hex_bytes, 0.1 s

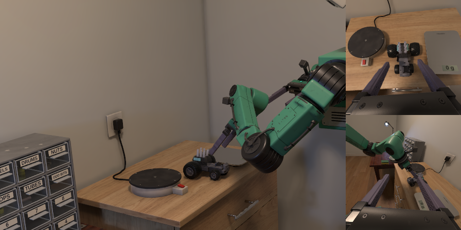R 350 369 1705, -78 29 -55, -58 -3 81, 80. L 126 503 1645, -53 77 36, 56 0 83, 80. Camera 614, -2 22 97, 100 7 0

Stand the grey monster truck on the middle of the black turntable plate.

8008008008008008000007D17FF8A57F77FF80B000
